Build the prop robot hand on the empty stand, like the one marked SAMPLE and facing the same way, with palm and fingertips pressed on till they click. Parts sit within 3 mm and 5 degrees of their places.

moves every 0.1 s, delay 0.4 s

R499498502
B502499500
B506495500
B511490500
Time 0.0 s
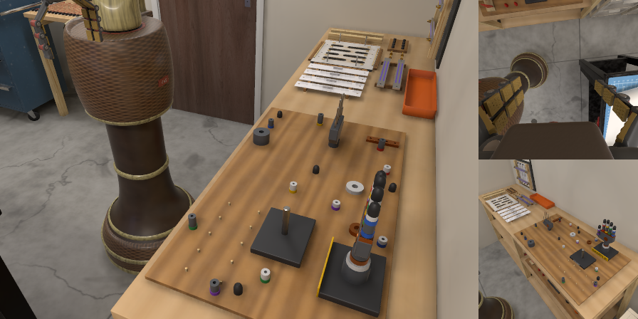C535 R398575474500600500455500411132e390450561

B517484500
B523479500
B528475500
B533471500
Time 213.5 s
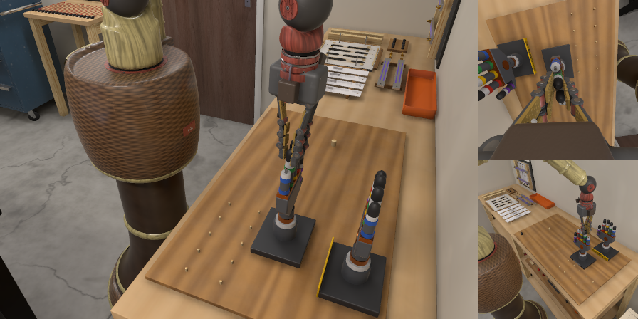C535 R526601402500600500415500552017e469469463

hold
hold
hold
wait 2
R500499501
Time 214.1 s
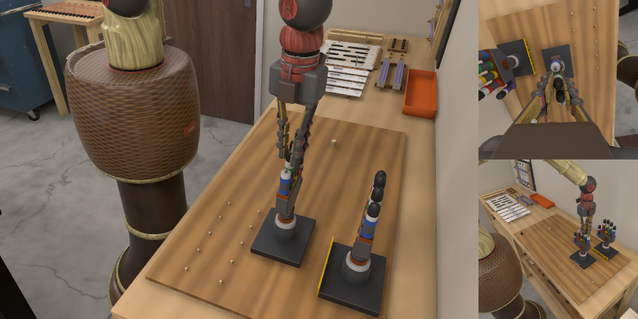C535 R526601402500600500415500552017e469469463

hold
hold
hold
hold
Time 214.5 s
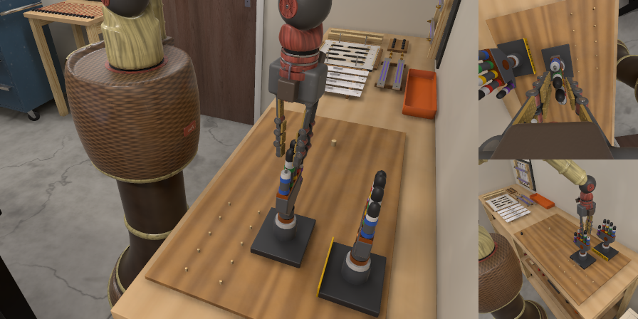C535 R526601403500600500415500552029e469468463

hold
hold
R498498502
hold
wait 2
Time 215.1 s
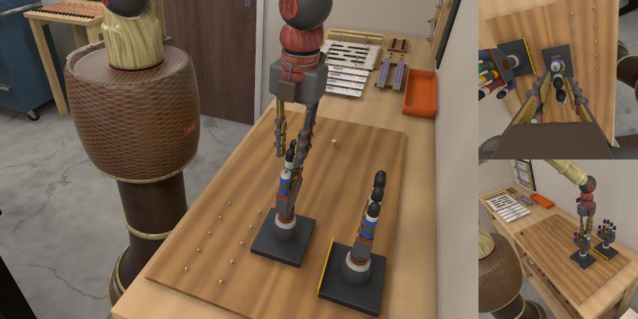C535 R526601402500600500415500552029e469469463

R500487501
R500475502
R500462509
R500459520500500500505
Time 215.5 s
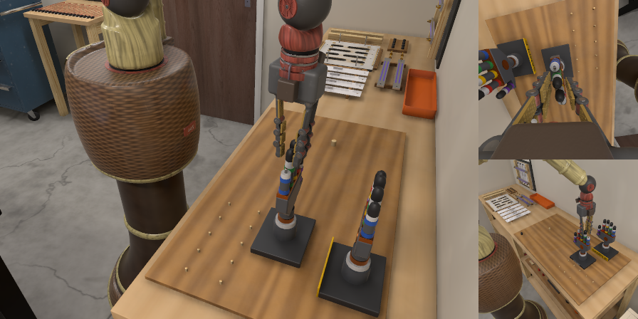C535 R526601403500600500415500552029e469468463

R502470537
R503487552
R504502558500500500500
R505508558
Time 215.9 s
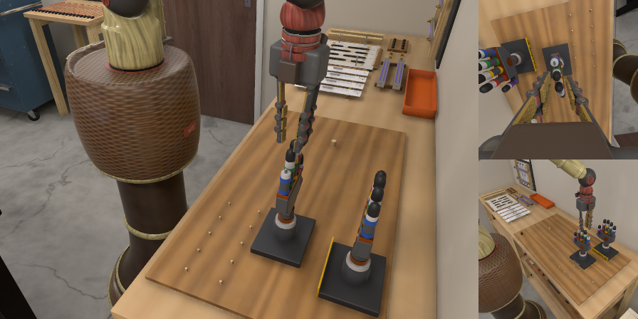C535 R526591404500600500415500552029e466465467

R504512557
R504514556
R503516555
R503517555
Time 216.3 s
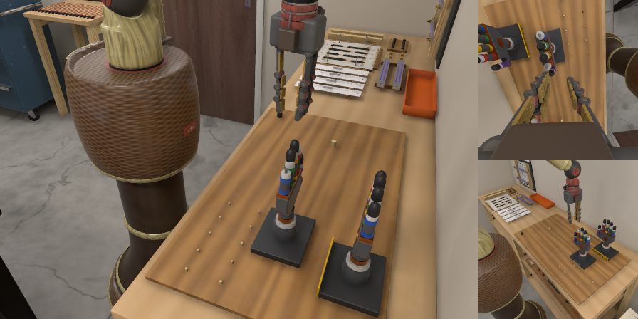C535 R527586425500600499415501552034e462458479

R503518555
R503519555
R503520554
R503520553
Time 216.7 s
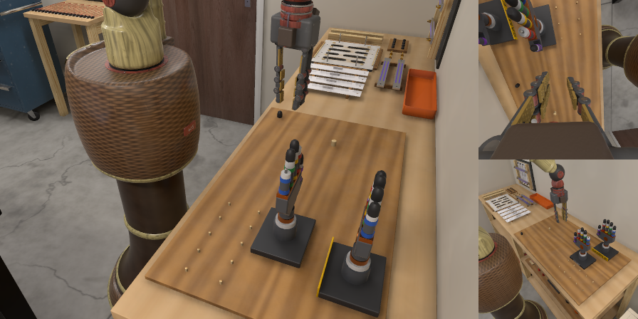C535 R529593448500600499415501552034e461456488

R503521553
R503522553
R503523553
R503523553501501500500
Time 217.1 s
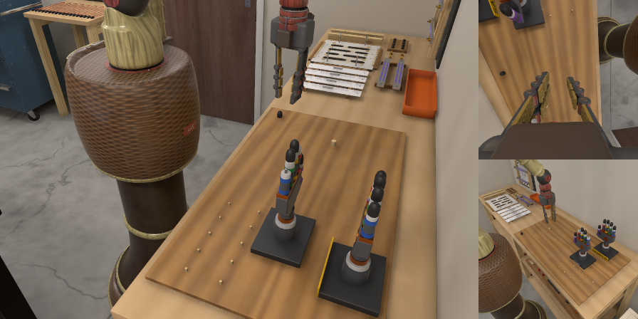C535 R531601470500600499415501552034e463456496

R503523552
R503524552
R503524551
R503525551
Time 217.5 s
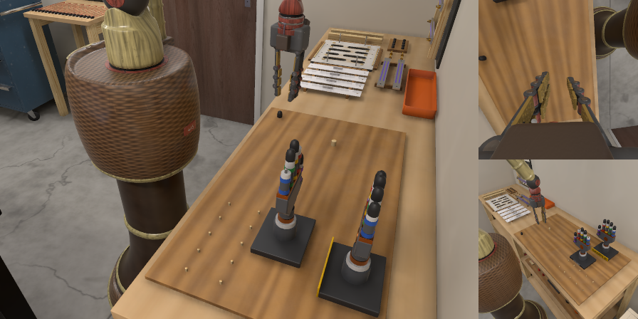C535 R532611492500600499415501552034e468459503

R502526551
R502527551
R503527550
R503528549
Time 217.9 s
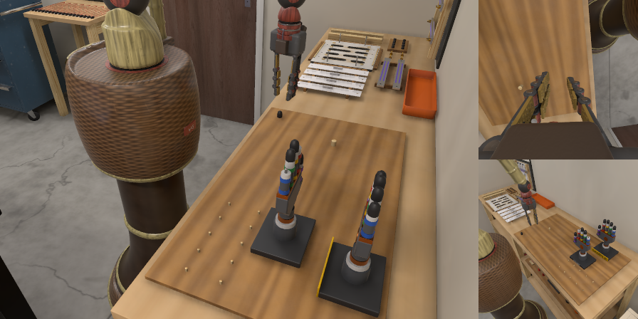C535 R533621513499600498415500553034e475464512

R503530549
R503532547
R502532540
R502530532
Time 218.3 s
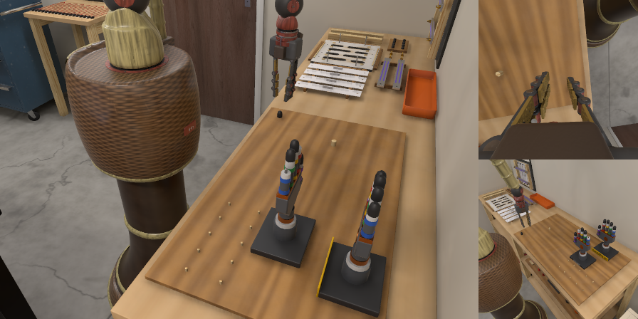C535 R535632534499600498415500553034e484471523

R500523520
R500516510
R500507503
R499502500501500499500
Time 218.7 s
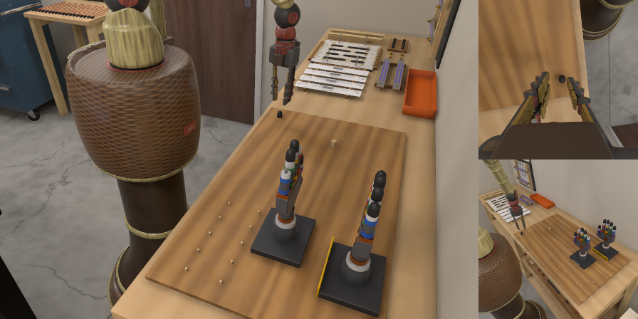C535 R536646552499600498415500553034e491482536

hold
hold
hold
hold
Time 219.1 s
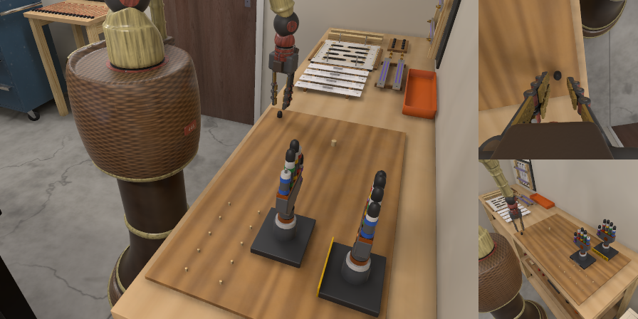C535 R536652556500600499415500553034e495488541

R499499499
R499499498
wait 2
R498498499
hold
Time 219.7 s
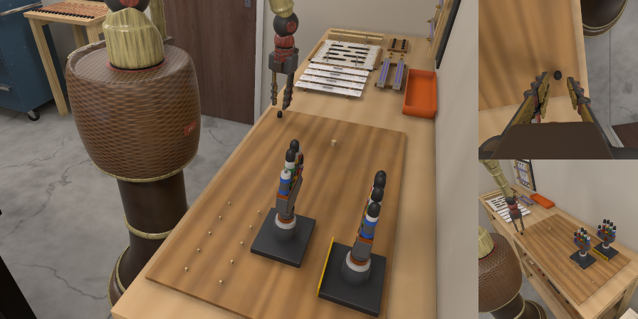C535 R536652556500600500415500553034e495488540

R499502499
R499510499
R498517499
R498520500
R499518500
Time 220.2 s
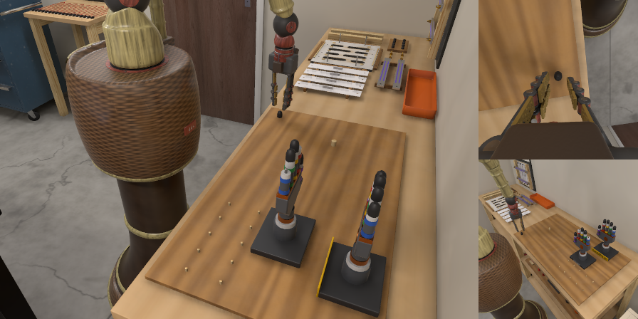C535 R536652556500600500415500553034e495488540

R499513500
R499506499
hold
hold
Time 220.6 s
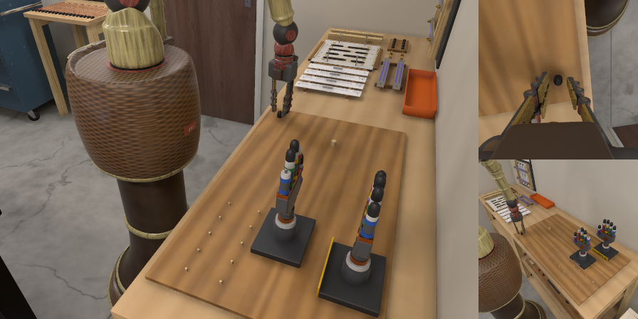C535 R536660556500600500415500553034e498493541

hold
R499498500500500500480
hold
hold
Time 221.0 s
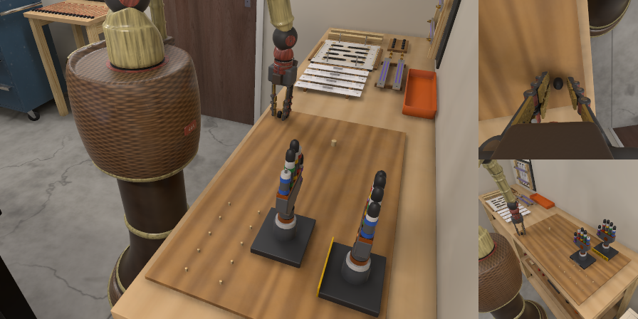C535 R536663556500600500415500553034e500496542

hold
hold
hold
hold
